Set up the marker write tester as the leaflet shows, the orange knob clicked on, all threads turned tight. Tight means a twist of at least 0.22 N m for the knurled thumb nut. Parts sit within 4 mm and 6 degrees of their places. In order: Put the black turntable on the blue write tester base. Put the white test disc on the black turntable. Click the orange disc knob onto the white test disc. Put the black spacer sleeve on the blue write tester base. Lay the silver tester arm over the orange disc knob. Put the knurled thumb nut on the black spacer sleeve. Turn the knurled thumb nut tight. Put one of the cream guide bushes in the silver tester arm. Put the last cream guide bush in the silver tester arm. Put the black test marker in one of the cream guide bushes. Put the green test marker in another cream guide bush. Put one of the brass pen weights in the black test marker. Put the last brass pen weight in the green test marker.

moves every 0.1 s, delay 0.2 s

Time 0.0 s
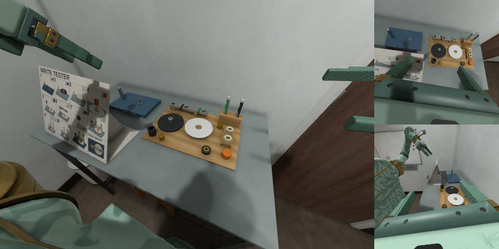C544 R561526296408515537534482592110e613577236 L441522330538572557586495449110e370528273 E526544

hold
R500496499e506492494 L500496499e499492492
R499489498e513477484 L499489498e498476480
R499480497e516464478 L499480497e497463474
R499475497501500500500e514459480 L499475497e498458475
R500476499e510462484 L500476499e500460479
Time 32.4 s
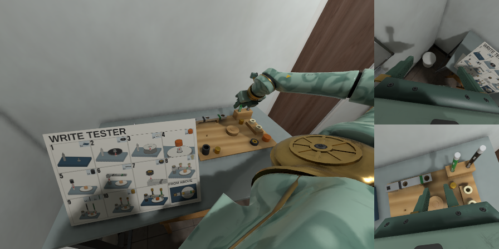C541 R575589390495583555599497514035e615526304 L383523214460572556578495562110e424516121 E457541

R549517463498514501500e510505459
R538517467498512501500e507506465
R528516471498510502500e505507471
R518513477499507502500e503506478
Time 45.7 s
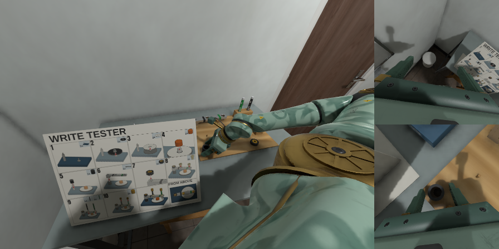C541 R522618344450585519536500593060e611539313 L383523214460573556578495562110e424516121 E457541

R500500500500500500472
hold
hold
hold
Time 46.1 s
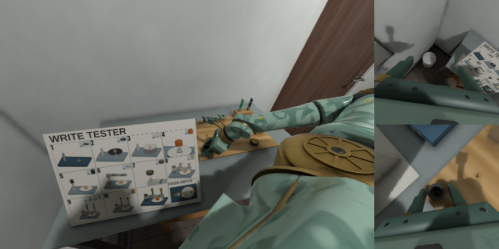C541 R522618344450585519536500593039e611539313 L383523214460573556578495562110e424516121 E457541

R499497500
R497487502500500500495
R491478506500499500500
R478477514500498500500
R465481523500497500500
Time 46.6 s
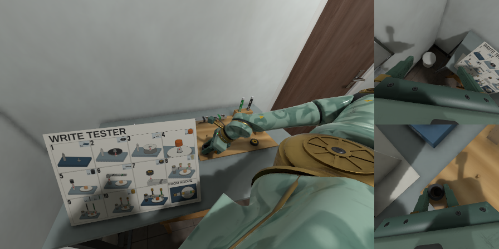C541 R522616344450585519536500593035e611539313 L383523214460573556578495562110e424516121 E457541

R458484528500497500500
R456484528500497500500
R455484526500497500500
R454484523501496500500
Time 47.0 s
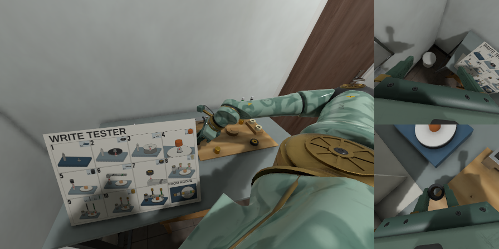C541 R509608353450585517533500595035e603541323 L383523214460573556578495562110e424516121 E457541

R452485519501496500500
R451485516501497500500e457499526
R450484512500497500500e456496523
R450484508500497500500e454495520
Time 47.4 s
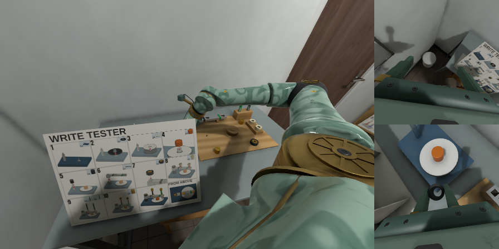C541 R490602363449585514527500596035e586543337 L383523214460572556578495562110e424516121 E457541

R449485504501496501500e452496517
R448485501501496501500
R449485499501497501500
R452485499500497500500
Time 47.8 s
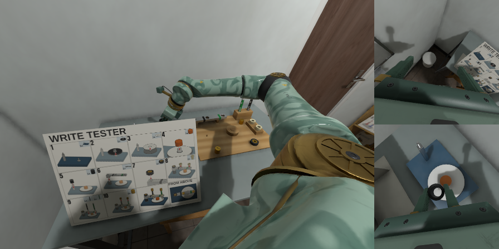C541 R469596367449585511522500597035e567541346 L383523213460572556578495562110e424516121 E457541

R460488499
R471491499500498500500
R485495499501499501500
hold
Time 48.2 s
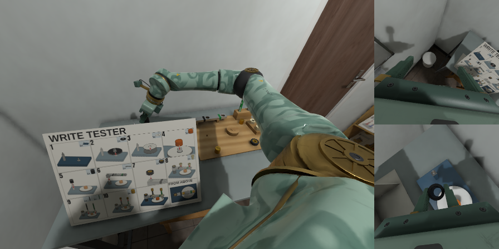C541 R449590367449585509518501598035e548539349 L383523213460573556578495562110e425516121 E457541

hold
hold
hold
hold
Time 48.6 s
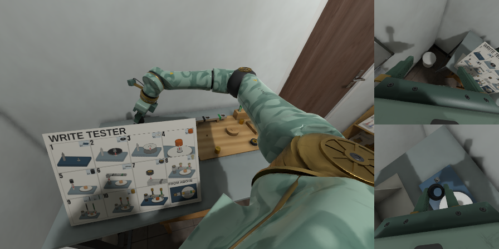C541 R445589366448585509517500599035e545539349 L383523213460573556578495562110e425516121 E457541

R487501503
R475502506500500501500
R473508505
R482513504
R492515502
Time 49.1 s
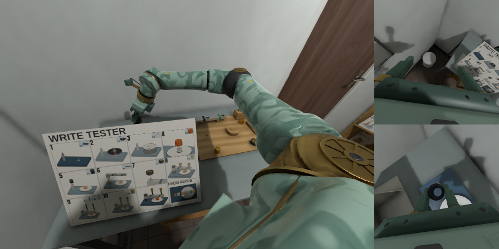C541 R440589368448585509517500599035e539539349 L383523213460572556578495562110e424516121 E457541

R498515501
R500517500
R500520500
R500529500
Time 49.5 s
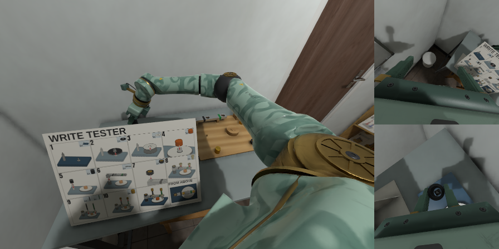C541 R435595369447584509517500599035e534543348 L383523213460573556578495562110e424516121 E457541

R500532501
R500531501
R499527501
R499517501
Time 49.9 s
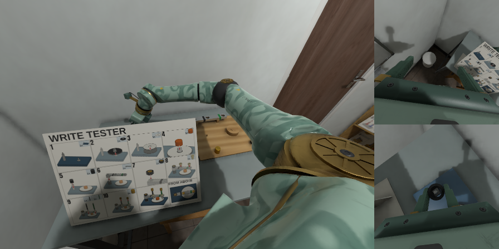C541 R435606369447585509517500599035e533548348 L383523213460572556578495562110e424516121 E457541

hold
hold
hold
R500500500
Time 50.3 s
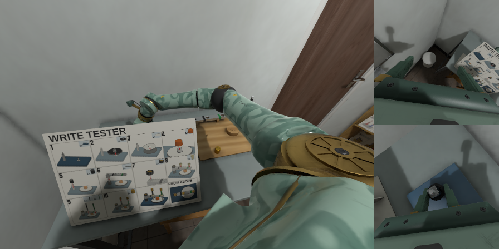C541 R435614369447584509517500599035e533552347 L383523213460572556578495562110e424516121 E457541

hold
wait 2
R500499500500500500518
hold
hold
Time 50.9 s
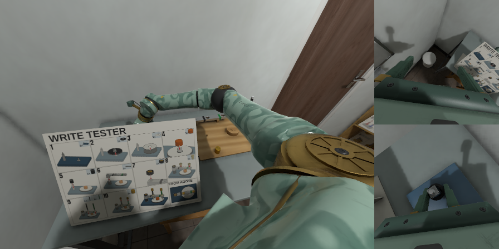C541 R436614369447584509517500599035e533552347 L383523213460572556578495562110e425516121 E457541

hold
R500499500
R500490500
R501477500499500500505
R509470501
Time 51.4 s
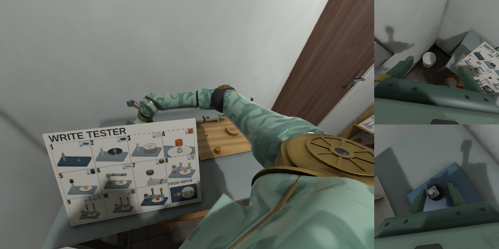C541 R435614369447584509517500599053e533552347 L383523213460573556578495562110e425516121 E457541

R520471501500498501500
R535481502500495501500
R548494504500494501500
R555503504500493501500
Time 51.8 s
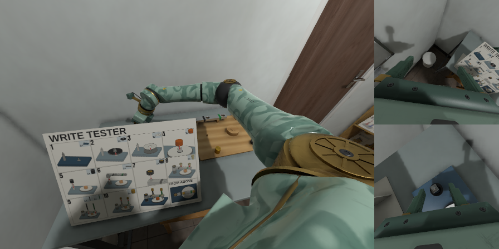C541 R439603369447584508516501599058e538547348 L383523213460573556578495562110e425516121 E457541

R557505504500493501500
R556504506500493501500
R556505509499493500500
R555505513499493500500
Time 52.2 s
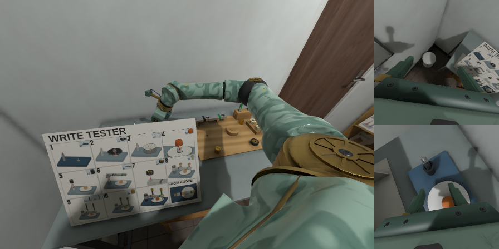C541 R457602370445583504508500600058e559546347 L383523213460572556579495562110e424516121 E457541

R554506517500492501500
R552505521500492501500
R551505523500493501500
R549504527500493501500
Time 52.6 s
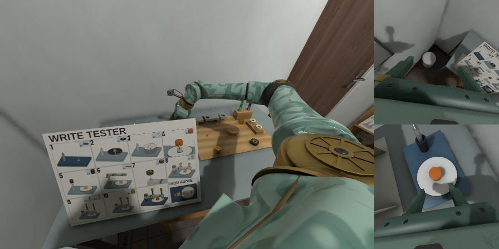C541 R483604375443582498497500600058e576546342 L383523213460572556579495562110e424516121 E457541

R547505530500493501500
R545505531500493500500
R544504531500494500500
R538503526500495501500
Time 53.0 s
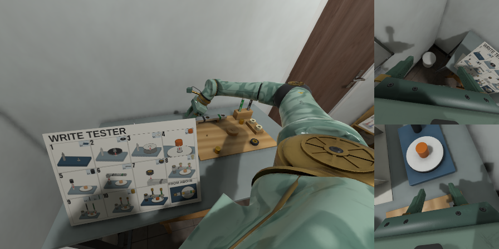C541 R503606386442581492487500599058e583546339 L383523213460572556579495562110e424516121 E457541

R529503520500495501500
R516502512
R507501505
hold
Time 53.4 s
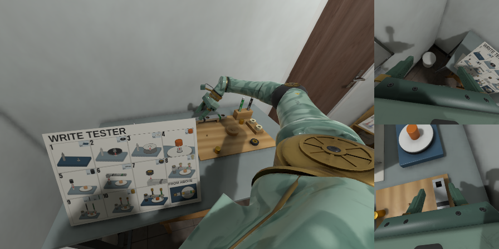C541 R519607397442580487479501598058e580547340 L383523213460572556578495562110e424516121 E457541

hold
R502510500
R503520501501501499500
R502524500e497505501
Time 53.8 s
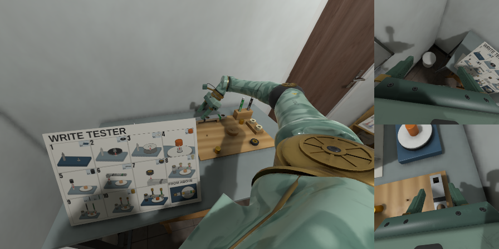C541 R521608398442581487478501598058e580548341 L383523213460572556578495562110e424516121 E457541

R501521500500501500500e495504502
R500512500
hold
R500500500
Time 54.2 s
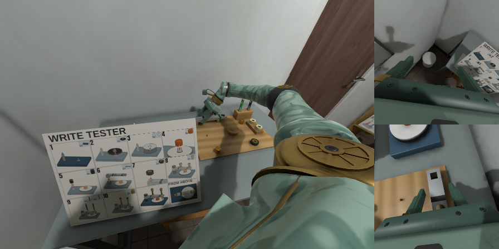C541 R522616398443581488479500598058e578550341 L383523213460572556578495562110e424516121 E457541

hold
R500500500500500500460
R500500500500500500460
R500500499500500500460
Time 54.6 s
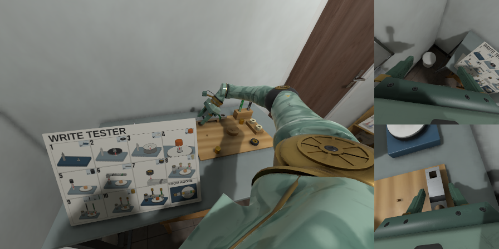C541 R522617398443581488479500598055e578550341 L383523213460572556578495562110e424516121 E457541

hold
R500497500
R498487499
R492476498
R477474495
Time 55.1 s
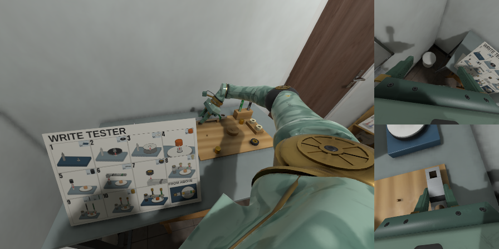C541 R522617398443581488479500598034e578550341 L383523213460573556578495562110e425516121 E457541

R461477491
R451481489
R449483489
R449484489500499500500
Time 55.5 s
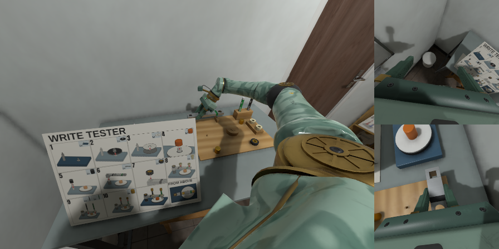C541 R513608397443581488480500598034e577547342 L383523213460572556578495562110e424516121 E457541

R449485489
R449485488
R449484488
R450484489
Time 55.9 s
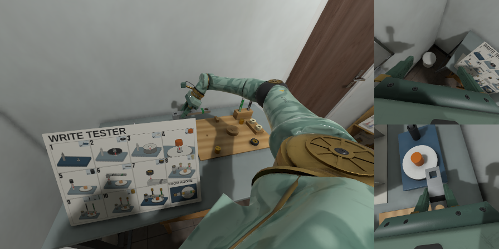C541 R491602392443581487479501598034e569547345 L383523213460573556578495562110e424516121 E457541

R451485489
R450485489
R449485489
R450485489e460491501
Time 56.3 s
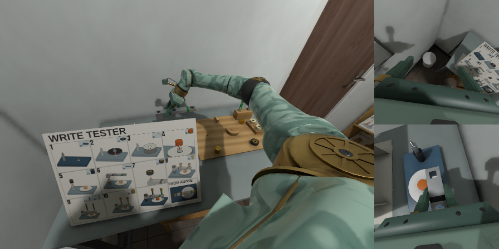C541 R473597388443581487479501598034e556546348 L383523213460573556578495562110e425516121 E457541

R453486489
R463488491
R473491493
R486495497
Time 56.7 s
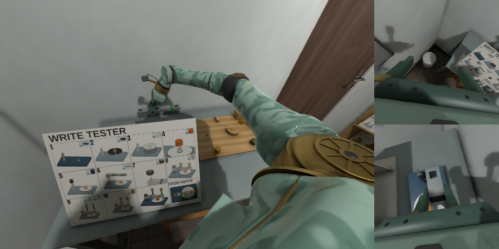C541 R452592384443581487478501598034e539543348 L383523213460573556578495562110e425516121 E457541

hold
hold
hold
hold
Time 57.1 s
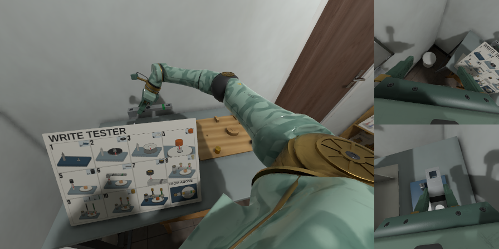C541 R442589382443581487479500598034e532542348 L383523213460573556578495562110e425516121 E457541

hold
R504499488
R508500477
R510501472500500501500
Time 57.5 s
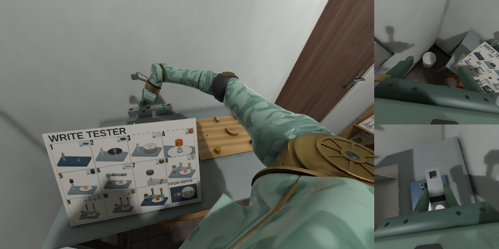C541 R442589382443581487479500598034e532542348 L383523213460573556578495562110e425516121 E457541

R509504474
R506509483
R502513492
R501509498
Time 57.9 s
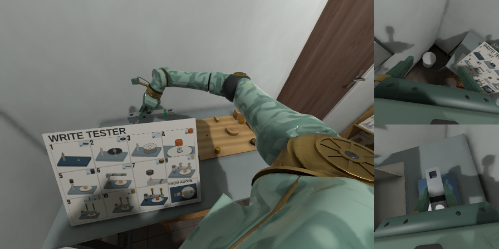C541 R445590372442580488479500598034e542542349 L383523213460572556578495562110e424516121 E457541

hold
hold
hold
R500499500
R500502500
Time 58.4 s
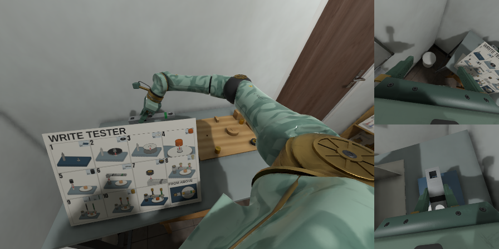C541 R445594370442580487479500598034e543544349 L383523213460573556578495562110e425516121 E457541

R500504499
R501505499
R501504499
R501505500
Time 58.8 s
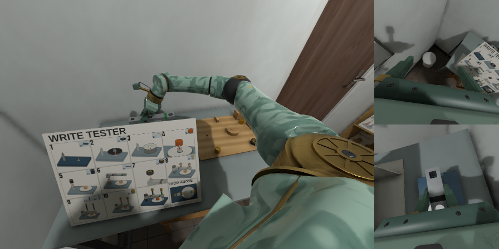C541 R445595370442580487479500598034e543545349 L383523213460573556578495562110e425516121 E457541

R500507500
R500506501
R500504501500500500500
R500505500
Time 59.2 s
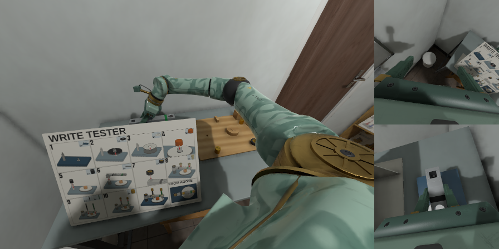C541 R445598370442580487478501598034e543546348 L383523213460573556578495562110e425516121 E457541

R500505500
R500505500
R500505500
R500505500
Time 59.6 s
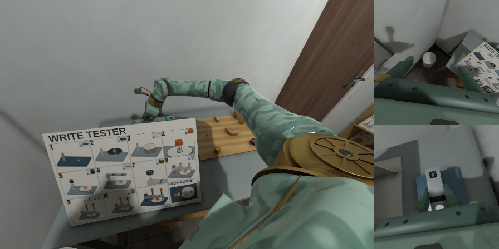C541 R445600370442580487478501598034e542547348 L383523213460573556578495562110e425516121 E457541

R500505500
R500505500
R500505500
R500505500
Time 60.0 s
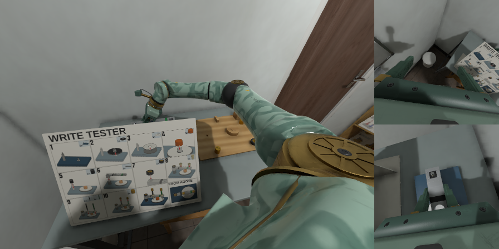C541 R445602370442580487478501598034e542548348 L383523213460573556578495562110e425516121 E457541

R500504500
hold
hold
R500499500500500500500
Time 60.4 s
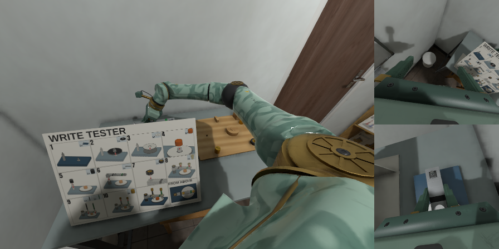C541 R445604370441580487478500598034e542549348 L383523213460572556578495562110e424516121 E457541

hold
hold
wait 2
R500500500500500500517
hold
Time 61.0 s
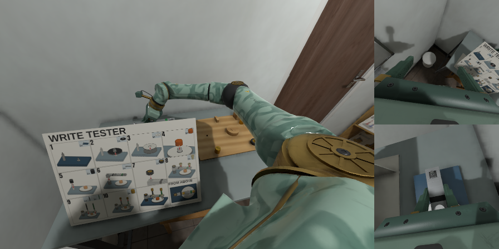C541 R445604370441580487478500598034e543549348 L383523213460572556578495562110e424516121 E457541

hold
R500500500
R500494500
R500482500
R508473499500501499511
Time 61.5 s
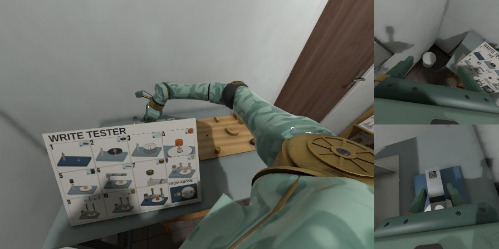C541 R445604370441580487478500598051e542549348 L383523213460573556578495562110e425516121 E457541

R524474498500503497500
R540483497499506495500
R551495496499508493500
R557503496498508492500
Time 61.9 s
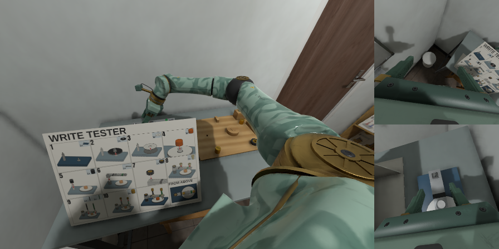C541 R449595370443581488480501598062e547545349 L383523213460573556578495562110e425516121 E457541

R559506496498508492500
R560507495498509492500
R560507495498509492500
R559506495498509492500
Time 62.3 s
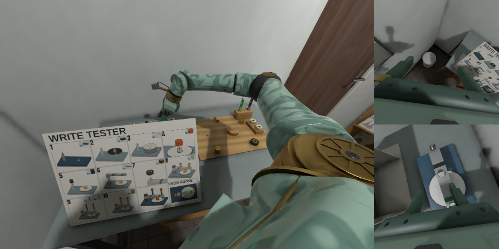C541 R471595368450586493492504600062e566541346 L383523213460573556579495562110e425516121 E457541

R559505495498509491500
R560506495499508491500
R560506495499508492500
R561506495498508492500
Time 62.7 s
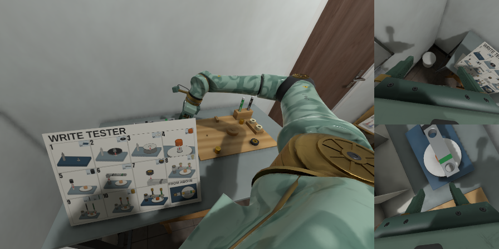C541 R493597366457590497505506600062e584541339 L383523213460572556579495562110e424516121 E457541

R560506495498508492500
R560506496498508492500
R560506495498508492500
R560505495498508492500e527502469
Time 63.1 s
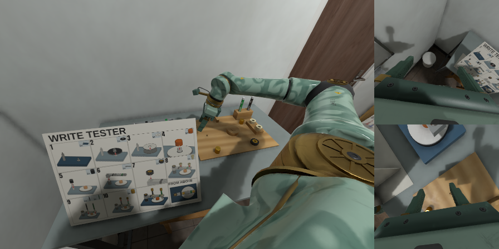C541 R520599364468595500519506598062e599540327 L383523213460572556579495562110e424516121 E457541

R560505495499508492500
R559506495499508493500
R560506494498508492500
R560505495498507492500
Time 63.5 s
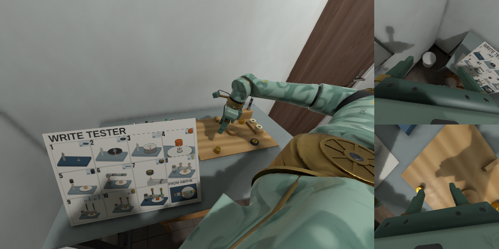C541 R545601362478597501531506595062e611541314 L383523213460572556578495562110e424516121 E457541

R560505495499507493500e514496470
R559508495499508493500e511497473
R556513495499509492500e508496478
R545518496498508492500e504497488
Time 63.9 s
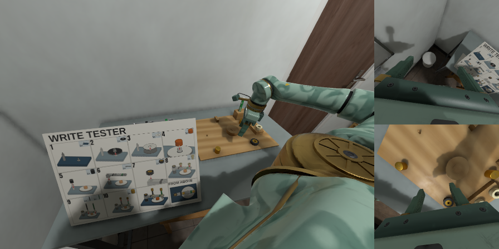C541 R569603359487599501541504591062e618539301 L383523213460573556578495562110e425516121 E457541

R527523498499507493500
R512521499499505495500
R503512500
R501503500500501499500
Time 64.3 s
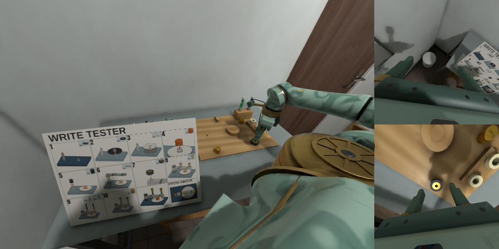C541 R588610358497600500552501586062e620538295 L383522213460572556578495562110e424516121 E457541

hold
hold
R499507497
R498515495500500499500
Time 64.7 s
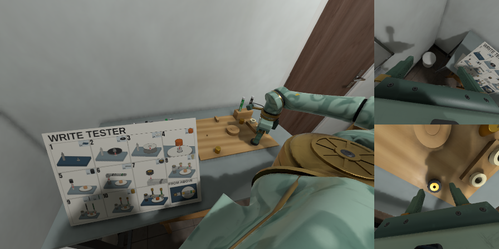C541 R588613357500600500554500584062e619538296 L383523213460572556578495562110e425516121 E457541

R498518496
R499516498
R500510499
R500504500
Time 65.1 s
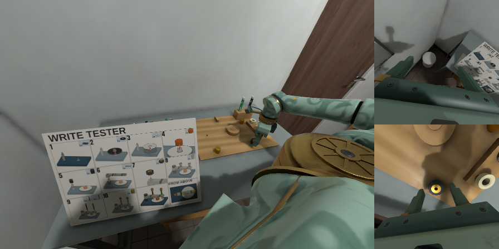C541 R588618356501600500554500584062e619539296 L383523213460573556578495562110e425516121 E457541

hold
hold
R500499500500500500460
R500499500500500500460
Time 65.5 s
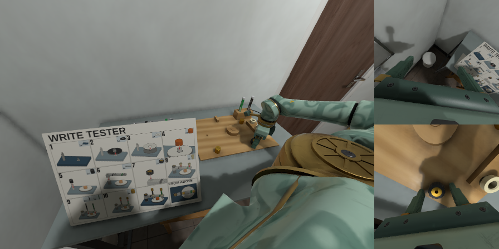C541 R588621356501600500554500584062e619539297 L383523213460572556578495562110e425516121 E457541

R500500500500500500460
R500500500500500500490
R500498500500500500490
R495488499500498500490e501501497
R487478499500496500500
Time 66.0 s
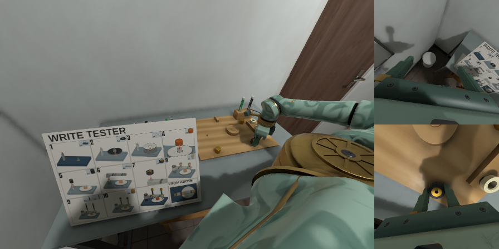C541 R588621356501600500554500584037e619539297 L383523213460572556578495562110e425516121 E457541

R469478498500491500500
R453485498500486500500
R444489498500483500500
R443490497500483501500
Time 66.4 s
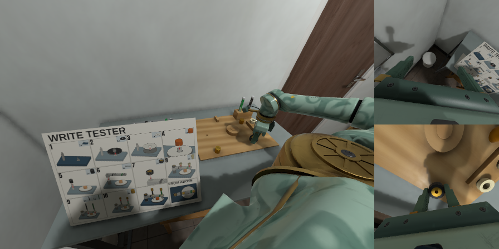C541 R582614356500600500548500588037e619538298 L383522213460572556578495562110e424516121 E457541

R443489497500483500500
R444489497500483500500
R443490497500483501500
R443490497500483501500
